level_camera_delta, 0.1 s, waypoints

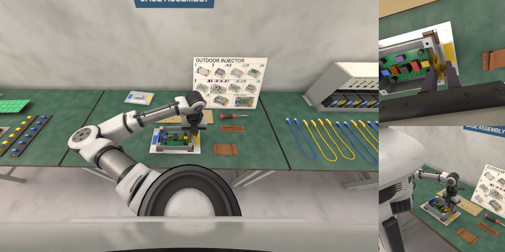R 21 553 338, 0 100 0, 100 0 -2, 19. Base. Head 0 55. Camera 630, 0 82 57, 100 0 0

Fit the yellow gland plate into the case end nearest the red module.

R497503501501500500481 B500500500 E496497
